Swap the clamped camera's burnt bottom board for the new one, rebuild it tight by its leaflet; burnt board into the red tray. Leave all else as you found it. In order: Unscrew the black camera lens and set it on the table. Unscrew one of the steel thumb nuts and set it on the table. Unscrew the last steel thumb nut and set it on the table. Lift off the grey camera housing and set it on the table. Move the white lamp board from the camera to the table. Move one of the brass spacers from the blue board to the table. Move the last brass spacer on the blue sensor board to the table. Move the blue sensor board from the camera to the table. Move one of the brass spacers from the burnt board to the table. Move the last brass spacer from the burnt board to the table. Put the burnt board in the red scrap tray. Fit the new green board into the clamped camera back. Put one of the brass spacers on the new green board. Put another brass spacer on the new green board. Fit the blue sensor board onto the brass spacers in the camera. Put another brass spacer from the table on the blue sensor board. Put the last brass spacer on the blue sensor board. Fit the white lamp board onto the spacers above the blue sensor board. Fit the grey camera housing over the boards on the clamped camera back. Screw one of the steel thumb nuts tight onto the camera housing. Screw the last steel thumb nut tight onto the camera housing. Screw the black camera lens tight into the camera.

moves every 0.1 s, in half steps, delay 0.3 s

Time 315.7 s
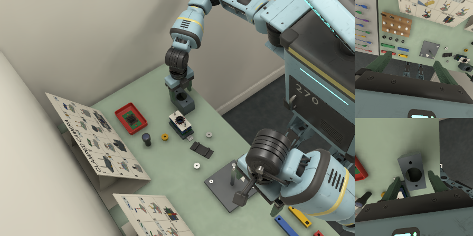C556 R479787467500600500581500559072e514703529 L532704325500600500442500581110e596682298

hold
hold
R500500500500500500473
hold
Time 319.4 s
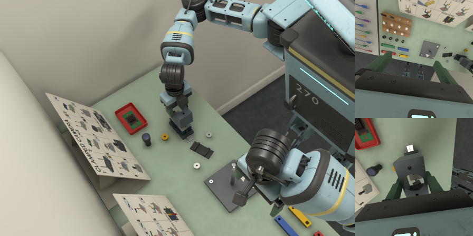C556 R477773437501600500581499559058e498705510 L531704325500600500442500581110e596682298

R500514500
hold
hold
R500506500
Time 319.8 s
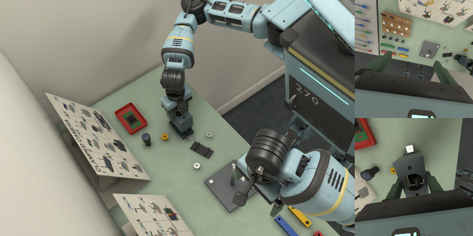C556 R477779437501600500581500559058e498707509 L531704325500600500442500581110e596682298

R500516500
R500526500
R500530500
R500530500
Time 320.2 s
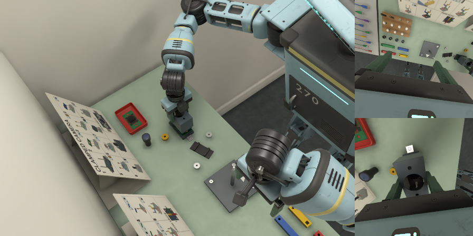C556 R477781437501600500581499559058e498708509 L531704325500600500442500581110e596682298

R500526500
R500520500
R500514500
R500508500
